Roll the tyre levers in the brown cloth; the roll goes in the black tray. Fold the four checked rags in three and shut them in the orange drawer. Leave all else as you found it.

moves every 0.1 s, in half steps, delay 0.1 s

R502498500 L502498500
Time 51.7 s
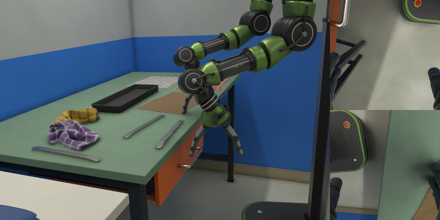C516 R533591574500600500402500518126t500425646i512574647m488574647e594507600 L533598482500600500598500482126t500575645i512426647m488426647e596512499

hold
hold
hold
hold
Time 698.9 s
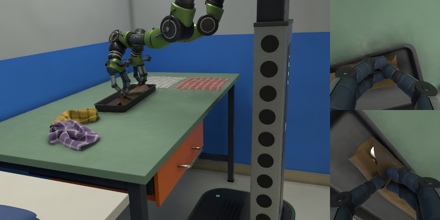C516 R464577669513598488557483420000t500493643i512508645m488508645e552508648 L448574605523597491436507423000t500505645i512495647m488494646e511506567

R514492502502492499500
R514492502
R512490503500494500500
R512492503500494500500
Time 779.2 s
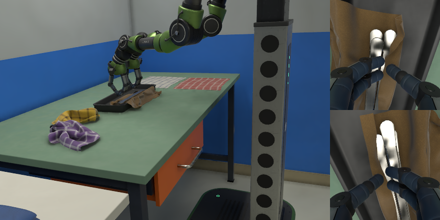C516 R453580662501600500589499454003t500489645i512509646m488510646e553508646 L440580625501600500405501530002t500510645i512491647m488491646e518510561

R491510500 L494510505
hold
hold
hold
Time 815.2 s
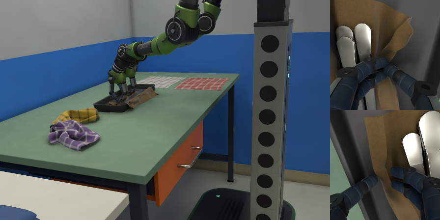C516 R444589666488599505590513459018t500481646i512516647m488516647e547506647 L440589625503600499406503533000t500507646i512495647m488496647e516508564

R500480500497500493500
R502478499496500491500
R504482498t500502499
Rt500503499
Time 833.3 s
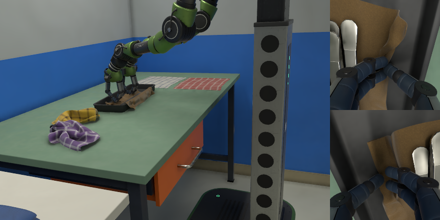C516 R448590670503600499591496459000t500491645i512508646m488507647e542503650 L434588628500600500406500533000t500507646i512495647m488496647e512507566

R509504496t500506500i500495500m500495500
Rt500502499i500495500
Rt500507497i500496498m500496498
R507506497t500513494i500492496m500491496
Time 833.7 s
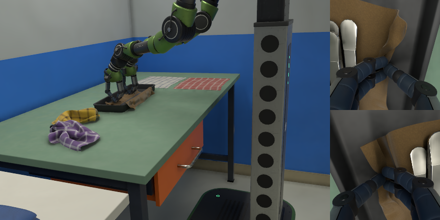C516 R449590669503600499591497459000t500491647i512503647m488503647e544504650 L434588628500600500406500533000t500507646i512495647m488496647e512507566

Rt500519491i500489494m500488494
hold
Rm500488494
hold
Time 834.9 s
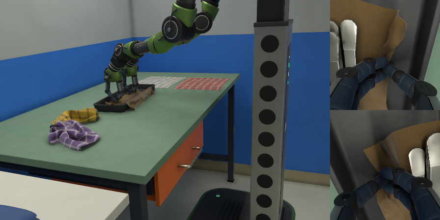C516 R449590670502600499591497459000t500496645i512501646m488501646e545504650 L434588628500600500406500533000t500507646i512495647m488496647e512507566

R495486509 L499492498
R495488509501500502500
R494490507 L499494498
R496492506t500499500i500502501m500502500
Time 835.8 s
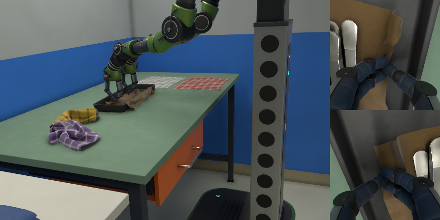C516 R448587672501600500591499459000t500495645i512503646m488504647e545504650 L434587628500600500406500533000t500507646i512495647m488496647e512507566

hold
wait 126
R502498499500506500500t500501500i500500499m500500499
R501498502498512501500t500495500i500506500m500506500
R500496504498522501500t500488500i500513500m500512500
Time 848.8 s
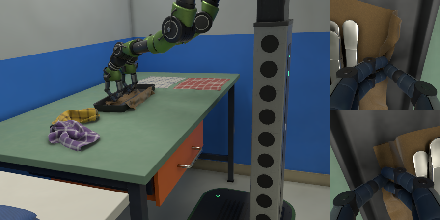C516 R448587672501600500591499458000t500495645i512503646m488504646e545504650 L434587628500600500406500533000t500507646i512495647m488496647e512507566

R499496507498532501500t500485500i500514501m500514500
R499496507498542501500
R499496507496546502500
R499496507497548504500
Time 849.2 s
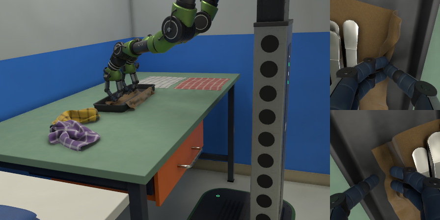C516 R448587673500600499583499444018t500482645i512517646m488516646e543504650 L434587628500600500406500533000t500507646i512495647m488496647e512507566

R499494507496548502500i500501500
R499496507496548502500
R499496507496548500500
R499496507496548500500
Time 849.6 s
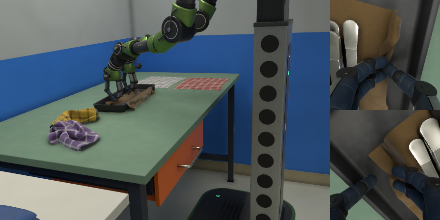C516 R447586674498600496562498422022t500480645i512519647m488519646e540502650 L434587628500600500406500533000t500507646i512495647m488496647e512507566

R499496507496548502500
R503498505498548501500
R504498505499548503500
R508500503499548503500
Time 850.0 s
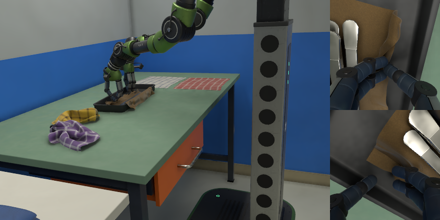C516 R447586675497600495542497409022t500480645i512519647m488519646e537500650 L434587628500600500406500533000t500507646i512495647m488496647e512507566

R510502502498548505500
R511502499498548505500
R511502499498548505500
R511502499498548505500
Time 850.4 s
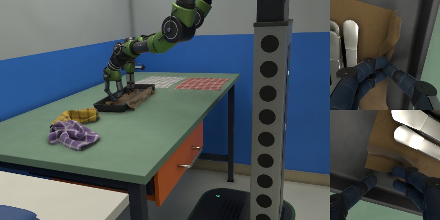C516 R448587676493600495516496401022t500480645i512519647m488519646e535499650 L434587628500600500406500533000t500507646i512495647m488496647e512507566

R511504499496546506500
R513504499495546504500
R511504499495544504500
R509502500497536504500
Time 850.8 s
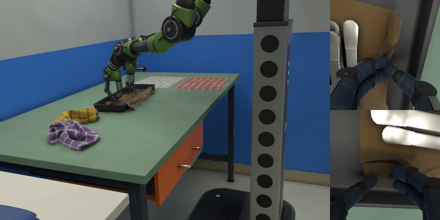C516 R449588676488599496486494401022t500480645i512519647m488519646e533498650 L434587628500600500406500533000t500507646i512495647m488496647e512507566

R506502499499526503500
hold
R504498498498506501500
hold
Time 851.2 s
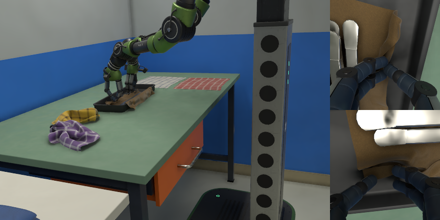C516 R450588676486599497472493404022t500480645i512519647m488519646e532497650 L434587628500600500406500533000t500507646i512495647m488496647e512507566

hold
hold
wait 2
R502502499
R502504499
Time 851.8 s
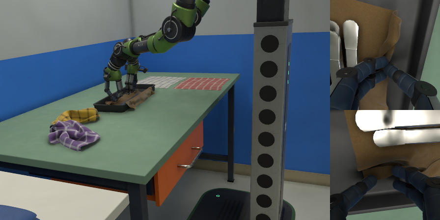C516 R450588676486599496472492404022t500480645i512519647m488519646e532497650 L434587628500600500406500533000t500507646i512495647m488496647e512507566

R502504499
R502504499
R502504499
R502506499
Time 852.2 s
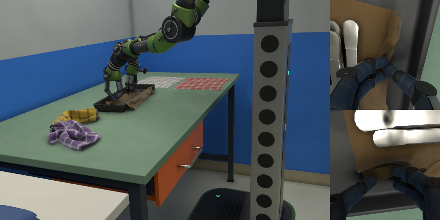C516 R450589676486599496472492404022t500480645i512519647m488519646e531497650 L434587628500600500406500533000t500507646i512495647m488496647e512507566

R504506498
R504506498
R502498499t500500501
hold
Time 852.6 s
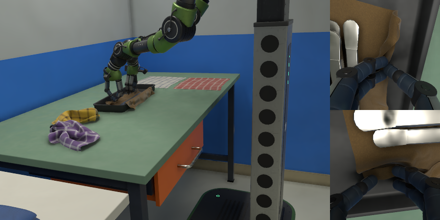C516 R450589676486599496472492404021t500480645i512519647m488519646e531496650 L434586628500600500406500533000t500507646i512495647m488496647e512507566

hold
Rt500499501
hold
hold
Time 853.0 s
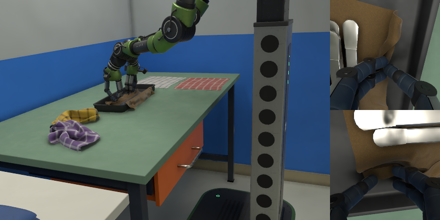C516 R450589676486599496472492404021t500480646i512519647m488519646e531496650 L434587628500600500406500533000t500507646i512495647m488496647e512507566

hold
R504502498t500499500
R504504498
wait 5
R504504498t500504500i500495500m500496500
hold
R503504496t500504500i500495500
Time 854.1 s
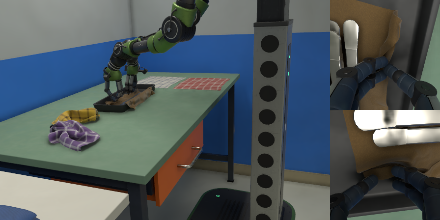C516 R450589676486599496472493404017t500482645i512517647m488517646e531496650 L434587628500600500406500533000t500507646i512495647m488496647e512507566

Rt500504501i500495500m500496501
R502502495t500503501i500495500m500496501
R502502495t500504501i500495500m500495500
R502504495t500504501i500494500m500494500
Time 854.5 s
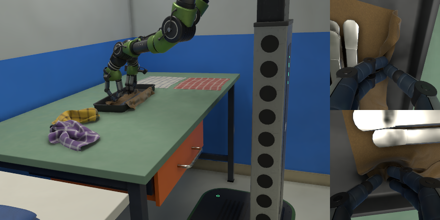C516 R450590676486599496472493404006t500488645i512511647m488513647e530496650 L434587628500600500406500533000t500507646i512495647m488496647e512507566

Rt500504500i500494500m500494500
Rt500505500i500494500m500495500
Rt500505500i500494500m500494500
Rt500503500i500498499m500494499
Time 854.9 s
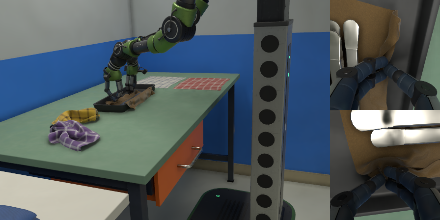C516 R449589675486599496472492404000t500492646i512507648m488506647e530496650 L434586628500600500406500533000t500507646i512495647m488496647e512507566

Rt500503499i500496498m500498499
R504504498t500510496i500490496m500494497
Rt500515493i500486494m500490495
Rt500516491i500484493m500489494
Rm500490495
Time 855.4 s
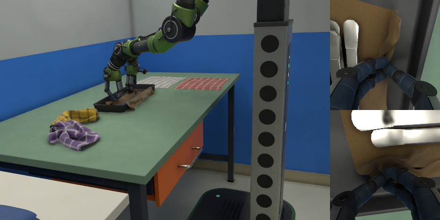C516 R449589675486599496472492404000t500494646i512507647m488502646e530496650 L434587628500600500406500533000t500507646i512495647m488496647e512507566

hold
Rm500492496
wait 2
R502498499
hold
R503494501
R501490502
R501486502
R501484502
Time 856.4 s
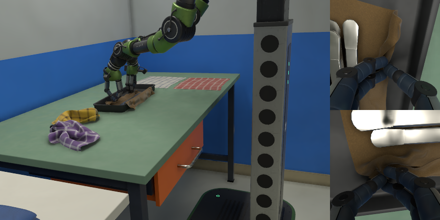C516 R449589675486599496472492404000t500494645i512506647m488500645e531496650 L434587628500600500406500533000t500507646i512495647m488496647e512507566

R501486502
R500488500
hold
hold
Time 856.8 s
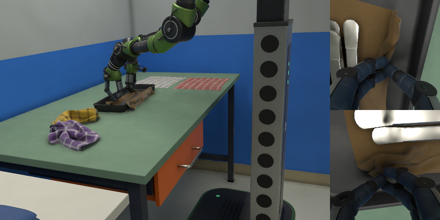C516 R449587676486599496472492404000t500494645i512506647m488500645e531497650 L434587628500600500406500533000t500507646i512495647m488496647e512507566

hold
R501498502 L500498500
R502498504502500499500 L498498501
R500498509 L496500502
R499500512 L495500503
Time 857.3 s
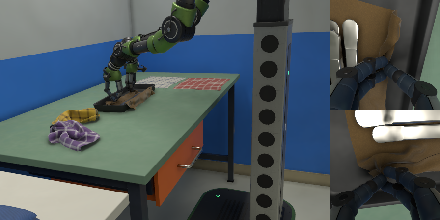C516 R449587676486599496472493404000t500494645i512506647m488500645e531497650 L433587628500600500406500533000t500507646i512495647m488496647e512507566

R497500512502500499500 L495500503
R497500512504500498500 L492500502
R497498512 L492500502
R497498512504500498500 L490500502501500502500
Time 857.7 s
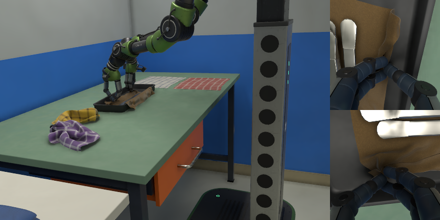C516 R448587678487599498472494404000t500494645i512506647m488500645e529495651 L432587628500600500406500533000t500507646i512495647m488496647e511506567

R494498511504500498500 L491500504502500504500
R494496510505500497500 L489498505503500505500
R493496508 L491498504503500505500
R495496504504500498500 L493498503
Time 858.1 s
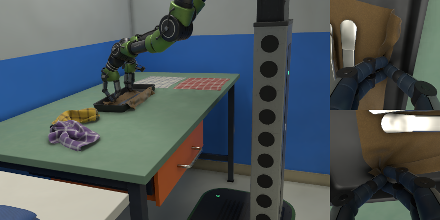C516 R447587680488599500472496404000t500494645i512506647m488500645e526493652 L430587629498600501406498533000t500507646i512495647m488496647e510506568

hold
L498498501501500502500
R503498501
hold
hold
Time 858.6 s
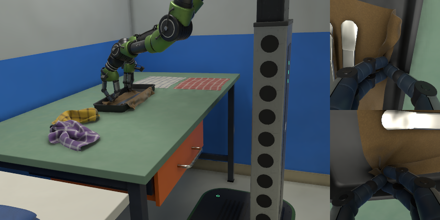C516 R446587680489599501472498404000t500494645i512506647m488500645e524491652 L429587630497600502406497533000t500507646i512495647m488496647e510506568

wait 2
R502498499503500501500
R500498500504500503500
R496498502504498505500 L504498498
R495496503504498505500
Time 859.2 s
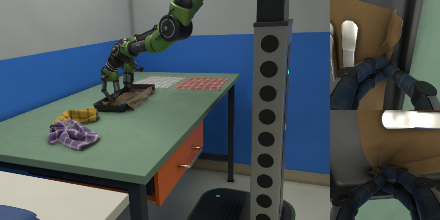C516 R446587681488599502472498404000t500494645i512506647m488500645e524491652 L429587630497600502406497533000t500507646i512495647m488496647e510506568

R493496503505498506500 L505498497
R495496504505498506500 L505498497
R495498504
R496498502
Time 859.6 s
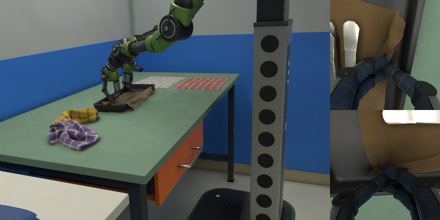C516 R444587681485599504473500404000t500494645i512507647m488500645e524491651 L430587629497600502406497533000t500507646i512495647m488496647e510506568

R496496502502500504500 L504498498
R498496501
hold
hold
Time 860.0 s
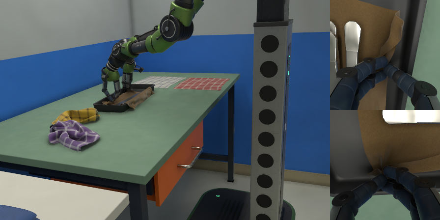C516 R444587681483598505473500404000t500494645i512507647m488500645e524491651 L430587629497600502406496533000t500507646i512495647m488496647e510506567

hold
R504494500
R508492498501500502500 L504496498
R512488497502500504500 L505492497499500498500
R515482495503500505500 L507490497
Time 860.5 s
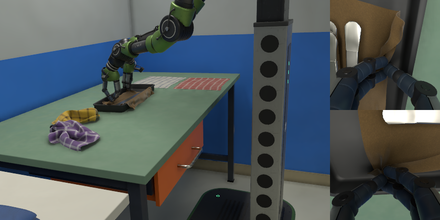C516 R444586681483598505473500404000t500494645i512507647m488500645e526492651 L430587629497600502406497533000t500507646i512495647m488496647e511506567

R521480492503500507500 L509488496498500496500
R523476492504500509500 L509486496
R522476490504500509500 L509486496498500496500
R522476490504500509500 L509486496
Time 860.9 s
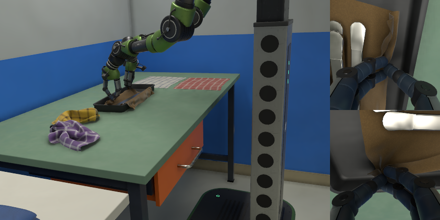C516 R447583680479597507473501404000t500494645i512507647m488500645e533498650 L431585629499600501406498533000t500507646i512495647m488496647e511506567

R522478490504498509500 L511486495498500496500
R524480491504500509500 L511486495498500496500
R526482490504500509500 L515486495497500495500
R526482490504500509500 L515484495497500495500
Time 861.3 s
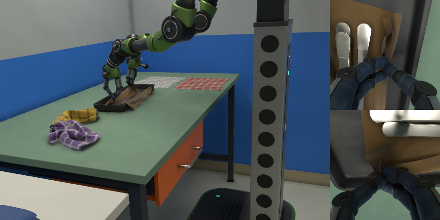C516 R450580679474596509473502404000t500494645i512507647m488500645e542503648 L433583628501600500406501533000t500507646i512495647m488496647e512507566

R526482490504500509500 L517486494497500495500
R526482490504500509500 L516486492497500495500
R528486489505500511500 L518488491497500493500
R530488488505500511500 L520490491497500493500
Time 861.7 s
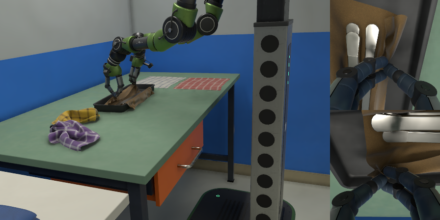C516 R454577677469594511473503404000t500494645i512507647m488500645e550507646 L435581627504600498406504533000t500507646i512495647m488496647e513507565

R530490488505500511500 L523490492497500493500
R530490488505500511500 L523492492497500493500
R530492488503500512500 L523492492497500493500
R530492488 L523492492497500493500
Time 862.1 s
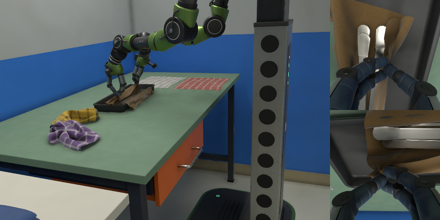C516 R458575676463592514473504404000t500494645i512507647m488500645e558510645 L439580626508600497406508533000t500507646i512495647m488496647e514508564

R530492488503500505500 L522492490
R528494489 L520494491499500494500
R524496489 L518494491
R514496493 L513496494498500496500
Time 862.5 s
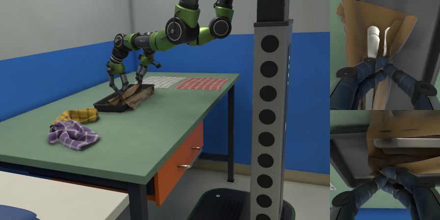C516 R463574674460591515473504404000t500494645i512507647m488500645e565511644 L442579624511599496406512533000t500507646i512495647m488496647e516508563

R509498496 L509498496
hold
hold
L502498499
hold
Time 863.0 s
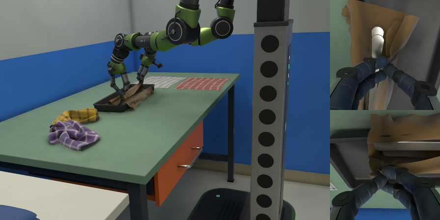C516 R464574673460591515473504404000t500494645i512507647m488500645e567512644 L443579624512599495407514533000t500507646i512495647m488496647e516509563

hold
hold
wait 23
R504498498 L504498498499500498500
R505496497499500498500 L505496497
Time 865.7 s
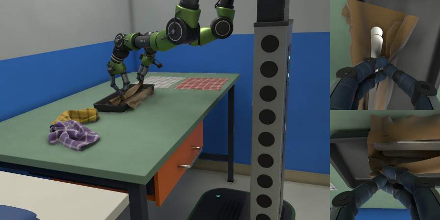C516 R464574673460591515473504404000t500494645i512507647m488500645e567512644 L443579624512599495407513533000t500507646i512495647m488496647e516509563

R509494496497500495500 L507494497498500496500
R511492495497500493500 L511494495498500496500
R514492496495500489500 L513494494497500495500
R515494495495500489500t500515493 L515496495498500492500
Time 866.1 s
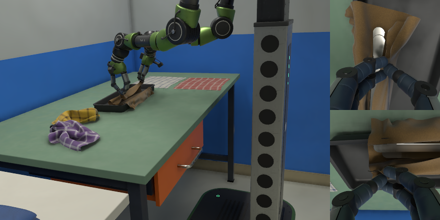C516 R465573673463592514473504404000t500494645i512506647m488500645e567512644 L444578623514599494407516533000t500507646i512495647m488496647e516509563

R515496495494500487500 L517498494498500492500
R514498493495500489500 L516498492497500493500
R513500494495500489500 L516500492497500495500
R513502494495500489500 L514502493497500495500
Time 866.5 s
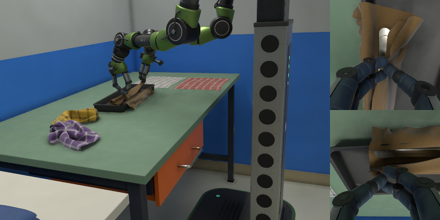C516 R468573672470595511473502404000t500495645i512507648m488500645e566511644 L447578622519598492408520533000t500507646i512496647m488496647e516509563

R514504496498500490500 L515504495497500495500
R514504496498500492500 L514506493497500495500
R511502495497500495500 L513504494
R507500497498500496500 L509502496
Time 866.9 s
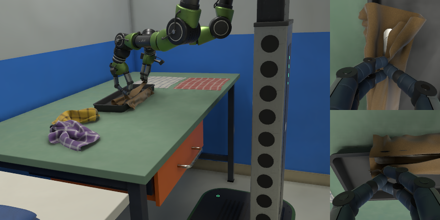C516 R469574671474596509473502404000t500495645i512507648m488500645e565511644 L449579622521597491408523532000t500507646i512496647m488496647e517509563

R504500498 L505500497499500498500
hold
hold
hold
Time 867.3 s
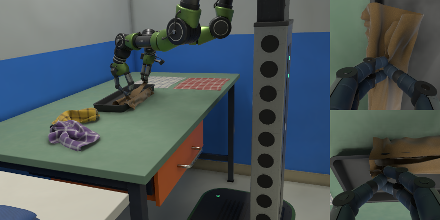C516 R470574671475597509473502404000t500495645i512507648m488500645e565511644 L450579621522597491408524532000t500507646i512496647m488496647e517509562

hold
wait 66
R502500499501500502500 L504500498
R502502499502500504500
R500506500503500507500 L505502497
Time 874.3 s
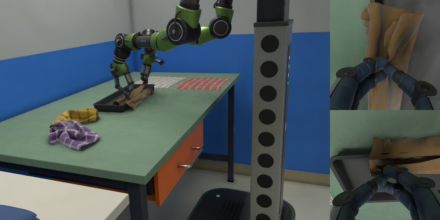C516 R470574671475596509473502404000t500495645i512507648m488500645e565511644 L450579621522597491408524532000t500507646i512496647m488496647e517509562

R500510500505500511500 L505504497
R500514500506500513500 L505506497
R500516500504500514500 L505508497
R498516501504500514500 L505508497
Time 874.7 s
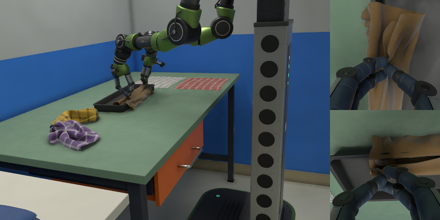C516 R469576671470595511473503404000t500495645i512507648m488500645e567512644 L450580621522597491408524532000t500507646i512496647m488496647e517509562

R498516501503500512500 L505508497
R498514501504500509500 L504508498
R500514500503500507500 L504508498
R500512500503500505500 L504506498
